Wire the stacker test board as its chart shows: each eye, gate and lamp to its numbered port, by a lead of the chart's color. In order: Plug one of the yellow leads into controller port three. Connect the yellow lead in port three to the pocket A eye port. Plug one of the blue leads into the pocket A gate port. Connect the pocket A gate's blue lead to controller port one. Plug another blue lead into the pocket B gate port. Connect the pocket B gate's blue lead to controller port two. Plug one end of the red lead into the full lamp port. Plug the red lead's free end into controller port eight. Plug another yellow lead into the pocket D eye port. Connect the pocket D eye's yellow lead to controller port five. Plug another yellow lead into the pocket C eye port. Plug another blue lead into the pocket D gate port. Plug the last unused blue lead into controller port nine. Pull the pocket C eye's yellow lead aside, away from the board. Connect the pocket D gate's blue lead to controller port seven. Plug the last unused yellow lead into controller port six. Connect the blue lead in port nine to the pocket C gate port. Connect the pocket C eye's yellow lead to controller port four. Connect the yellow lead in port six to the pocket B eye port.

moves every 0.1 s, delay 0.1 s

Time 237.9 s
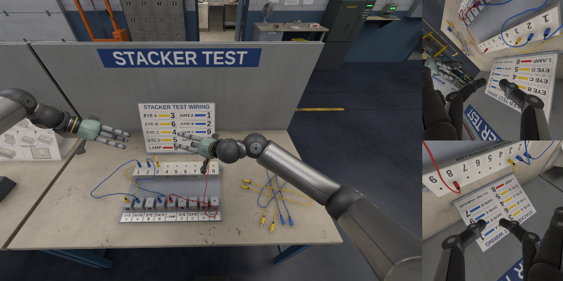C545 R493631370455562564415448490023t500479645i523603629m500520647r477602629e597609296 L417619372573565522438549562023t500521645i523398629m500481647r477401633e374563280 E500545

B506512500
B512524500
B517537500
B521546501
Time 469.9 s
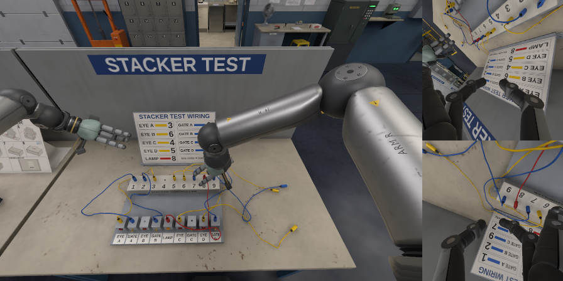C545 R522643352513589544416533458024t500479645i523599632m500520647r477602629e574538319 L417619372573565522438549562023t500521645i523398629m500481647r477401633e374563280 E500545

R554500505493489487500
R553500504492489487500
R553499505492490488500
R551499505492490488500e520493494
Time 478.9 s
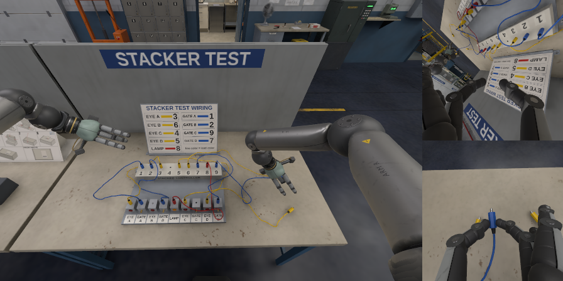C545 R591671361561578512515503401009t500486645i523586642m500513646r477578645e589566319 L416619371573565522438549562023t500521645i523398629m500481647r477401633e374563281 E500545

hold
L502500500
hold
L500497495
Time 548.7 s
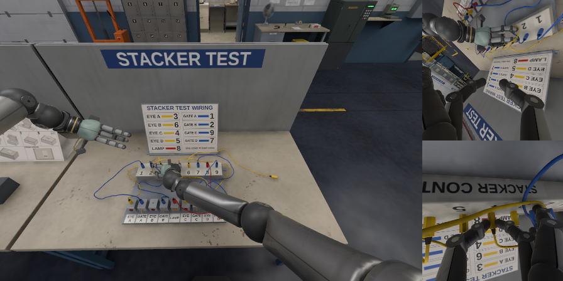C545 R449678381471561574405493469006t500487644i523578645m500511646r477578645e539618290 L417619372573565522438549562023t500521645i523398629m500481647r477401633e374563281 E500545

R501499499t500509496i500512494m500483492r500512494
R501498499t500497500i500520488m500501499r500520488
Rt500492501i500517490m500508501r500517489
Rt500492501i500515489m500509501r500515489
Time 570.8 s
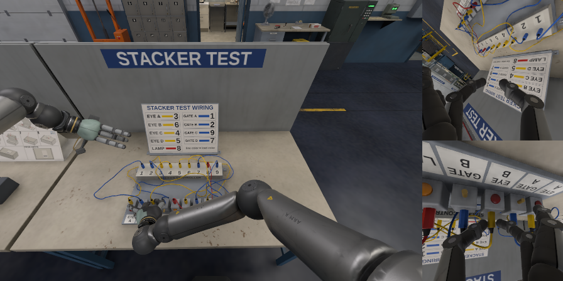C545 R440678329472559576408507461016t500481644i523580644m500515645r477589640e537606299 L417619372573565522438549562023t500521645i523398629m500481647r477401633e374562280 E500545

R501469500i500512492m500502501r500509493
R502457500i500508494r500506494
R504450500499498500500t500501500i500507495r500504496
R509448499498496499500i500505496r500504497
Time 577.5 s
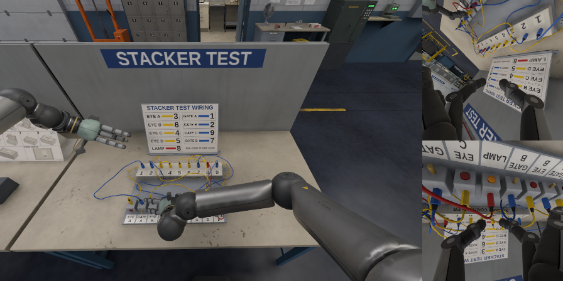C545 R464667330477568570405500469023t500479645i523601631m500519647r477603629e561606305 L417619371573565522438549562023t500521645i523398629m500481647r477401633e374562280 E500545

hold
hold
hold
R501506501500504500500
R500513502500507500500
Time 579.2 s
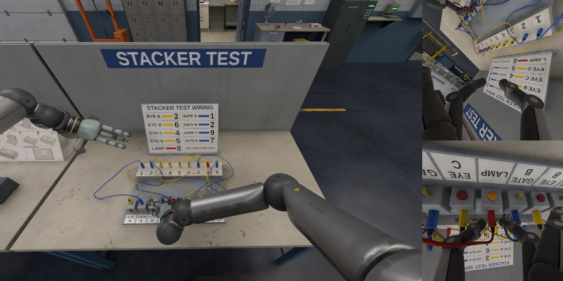C545 R464677331482568571403500475023t500479645i523601631m500519647r477603629e556606304 L417619371573565522438549562023t500521645i523398629m500481647r477401633e374562280 E500545

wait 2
Rt500503500i500502498m500497500
Rt500505500m500495500
hold
R502499499t500505500m500495500
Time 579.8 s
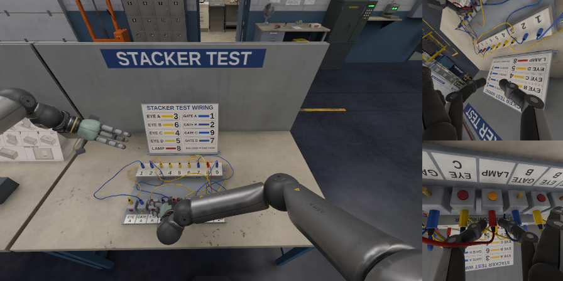C545 R464677331482568571403500475016t500482645i523600631m500515647r477603629e556606304 L417619372573565522438549562023t500521645i523398629m500481647r477401633e374562280 E500545

Rt500505500m500495500
Rt500505500m500498500
Rt500503499i500502498m500493498
Rt500512494i500499500m500479490r500495504
Rt500520489i500497503m500467481r500494505
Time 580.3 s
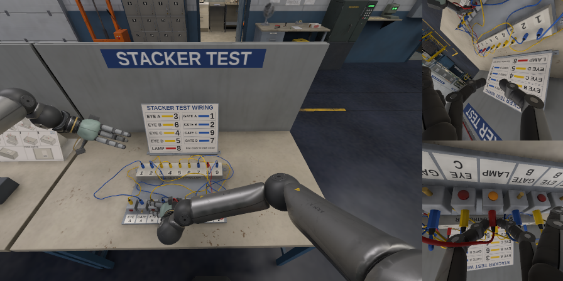C545 R464677331482568571403500475011t500485645i523600631m500514647r477603629e556606304 L417619372573565522438549562023t500521645i523398629m500481647r477401633e374562280 E500545

Rt500523487i500494505m500464477r500494505
Rt500523488i500494504r500494505
R501499499i500494504m500465478r500494505
Ri500495503r500493505
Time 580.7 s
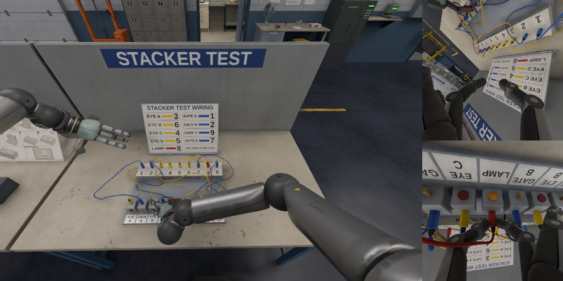C545 R464677331482568571403500475008t500487644i523593637m500512646r477596635e557606304 L417619371573565522438549562023t500521645i523398629m500481647r477401633e374562280 E500545

R501500499i500493504r500493504
R501501499i500493504r500493504
R502504500i500493504r500493504
R502506500i500494503r500493504
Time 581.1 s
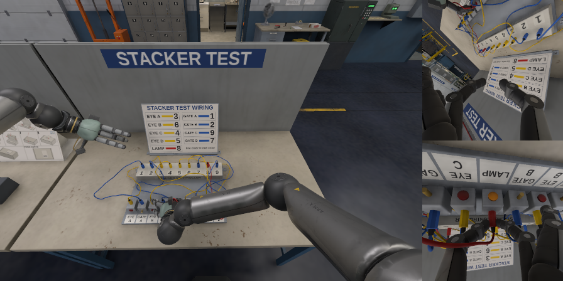C545 R464677331482568571403500475008t500487644i523586641m500512646r477587640e556606305 L417619372573565522438549562023t500521645i523398629m500481647r477401633e374562280 E500545

R502508499i500495503r500493504
R502509499
Ri500496501m500465479r500496502
R502508500i500499500
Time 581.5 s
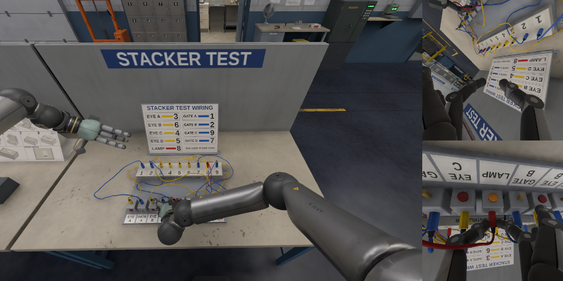C545 R464678332482568571403500476008t500487644i523580644m500512646r477580644e555605306 L417619372573565522438549562023t500521645i523398629m500481647r477401633e374563281 E500545

hold
Ri500499500
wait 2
Re492495502
Re486490504
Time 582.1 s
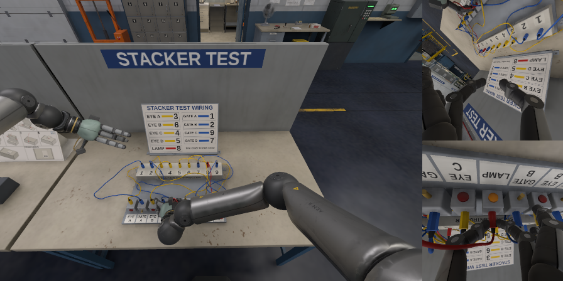C545 R464678332482568571403500476008t500487644i523577645m500512646r477579645e555605306 L417619372573565522438549562023t500521645i523398629m500481647r477401633e374563281 E500545

Re483487505
R501508499e481486505
Re479484505
Re477482504
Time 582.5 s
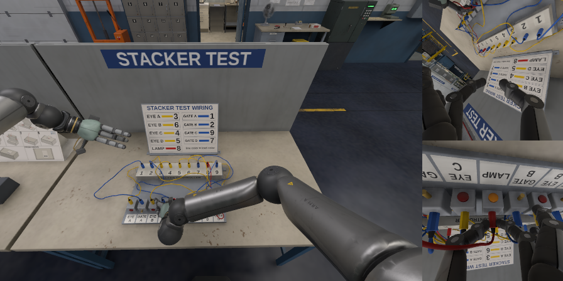C545 R464678332482567572403500475008t500487644i523577645m500512646r477579645e548598309 L417619372573565522438549562023t500521645i523398629m500481647r477401633e374563281 E500545

R501506499499501500500t500516493m500474487e478483503
R501502499t500505498m500492497e486489502
R501498499t500499500m500500501
R501498499m500501500
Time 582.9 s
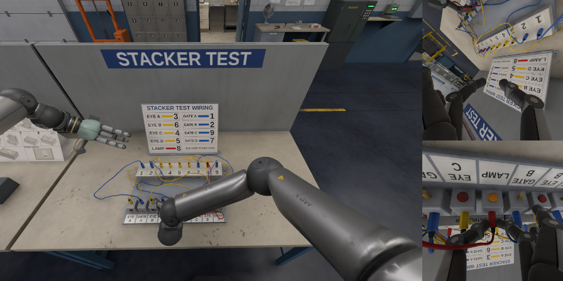C545 R464678331482567572403500476009t500486644i523577645m500512646r477579645e543594310 L417619372573565522438549562023t500521645i523398629m500481647r477401633e374563281 E500545

hold
Rt500500499m500500499
R501498498t500497500i500502499m500503500r500502499
Rt500496500m500504500
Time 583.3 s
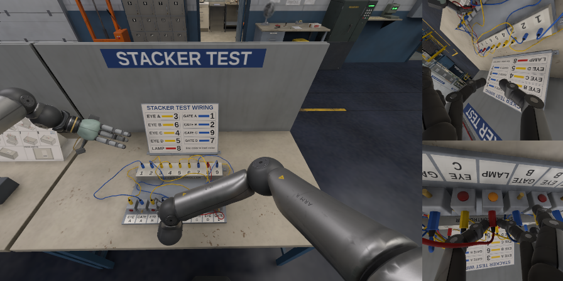C545 R465678331482568571403500476013t500484644i523577645m500515646r477579645e543594309 L417619372573565522438549562023t500521645i523398629m500481647r477401633e374562280 E500545

R501496499t500496500
R502486500i500507497r500507496
R502473500499500499500t500498501i500512494r500514492
R502461501i500517490m500501500r500515491e506502501
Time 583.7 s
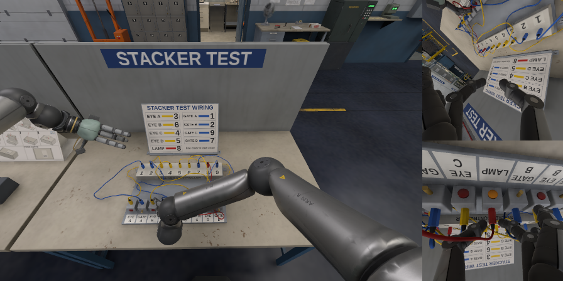C545 R465673331482568571403500476020t500480644i523581643m500518646r477583643e546595309 L417619371573565522438549562023t500521645i523398629m500481647r477401633e374562280 E500545

R503454502500499500500i500516490r500513491e502498501
R504458501500497500500i500513491r500510492e498483508
R506463501499495499500r500507494e494456518
R508467502499495499500i500503497r500505496e496443521
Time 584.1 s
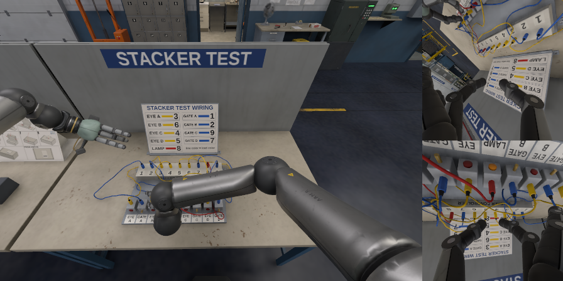C545 R466656332479569570404500472022t500479645i523600632m500519646r477598633e546587313 L417619371573565522438549562023t500521645i523398629m500481647r477401633e374562280 E500545

R521469502498493499500i500502498e518452518
R536472501498491498500e546471517
R547480502498490499500i500504497e565482511
R553490502498489499500
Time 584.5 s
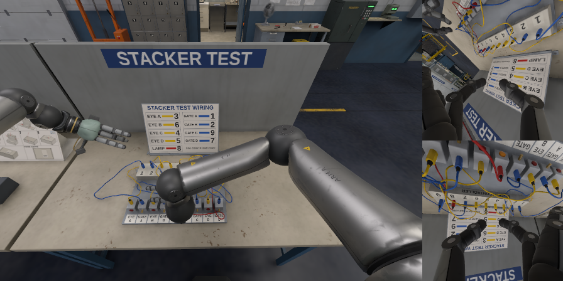C545 R477643333473571565408501461022t500479645i523600631m500519646r477602629e564571320 L417619371573565522438549562023t500521645i523398629m500481647r477401633e375563280 E500545

R553495502498489499500i500502498
R553496502498489499500t500499500r500500499
R552497501499489500500e588487473
R552496501499489500500r500501499e585488464
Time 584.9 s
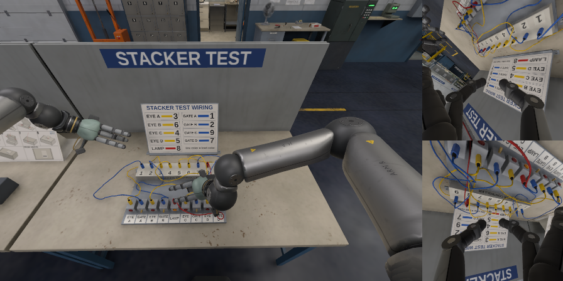C545 R499642334465574558415502447022t500479645i523603629m500519646r477601630e600566313 L417619371573565522438549562023t500521645i523398629m500481647r477401633e374562280 E500545

R554496502499489500500e579493453
R554497502500489500500e569495447
R555497503500488500500e561492444
R555497503500488500500e551491443
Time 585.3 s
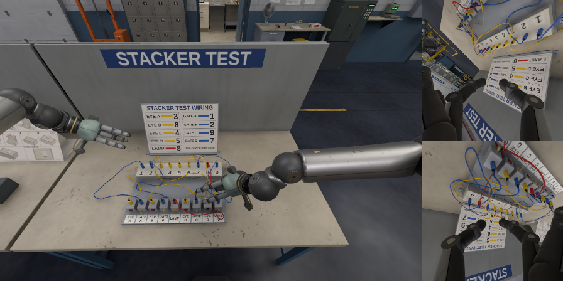C545 R522641334457575550425501434023t500479645i523603629m500519646r477603629e631563292 L416619371573565522438549562023t500521645i523398629m500481647r477401633e374563280 E500545

R556497503500489500500e542492443
R555498502500489500500e532493447
R554498501500489501500e525493451
R554498501500489501500e518492458
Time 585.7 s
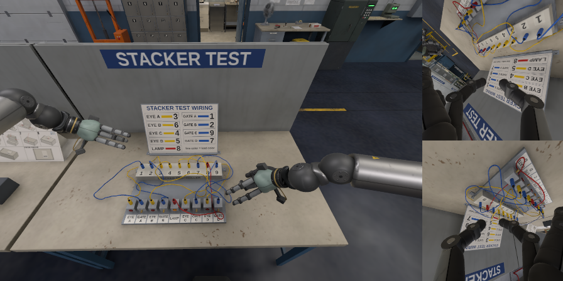C545 R542640336450575543436501423023t500479645i523603629m500519646r477603629e643560273 L416619372573565522438549562023t500521645i523398629m500481647r477401633e373563280 E500545

R550500501501489501500e512495466
R548503502501490501500
R538506501500492500500
R526508500500495500500
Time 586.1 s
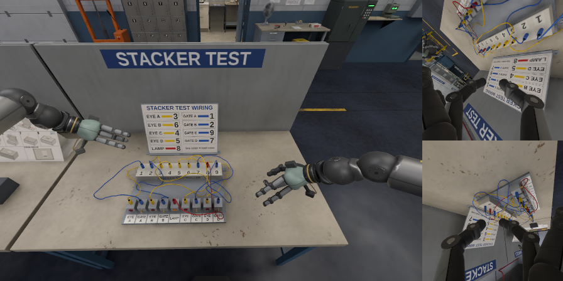C545 R566641337442574534450500413023t500478645i523603629m500519646r477603629e650558255 L416619372573565522438549562023t500521645i523398629m500481647r477401633e373563281 E500545

R513507499
hold
hold
hold
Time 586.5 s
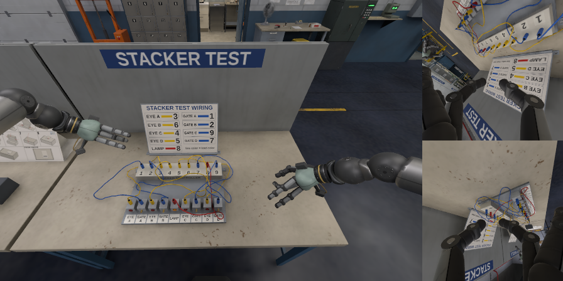C545 R571643337441574532453500412023t500478645i523603629m500519646r477603629e650558254 L416619372573565522438549562023t500521645i523398629m500481647r477401633e373563280 E500545

R500499499
hold
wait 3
R499500499
hold
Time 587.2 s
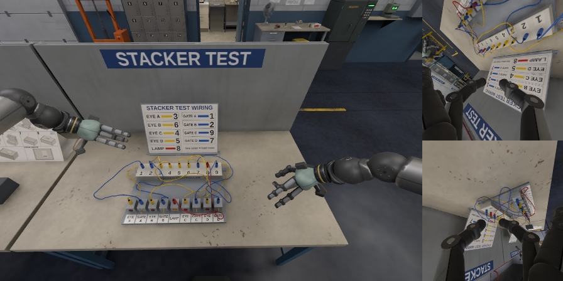C545 R571643337441574532453500412023t500478645i523603629m500519646r477603629e650558254 L416619372573565522438549562023t500521645i523398629m500481647r477401633e373563280 E500545

hold
R500499499
hold
hold
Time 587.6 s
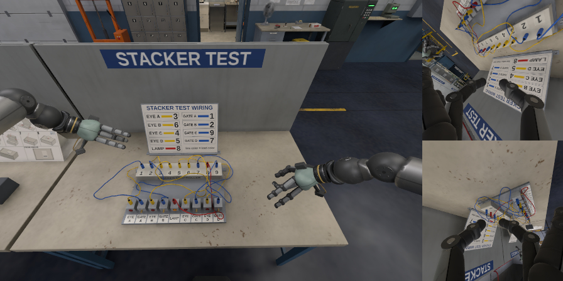C545 R571644337441574532453500412023t500478645i523603629m500519646r477603629e650559254 L416619372573565522438549562023t500521645i523398629m500481647r477401633e373563280 E500545

hold
hold
hold
hold
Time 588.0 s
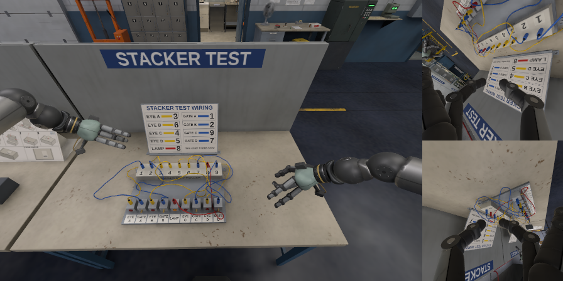C545 R571643337441574532453500412023t500478645i523603629m500519646r477603629e650559254 L416619372573565522438549562023t500521645i523398629m500481647r477401633e373563280 E500545

done
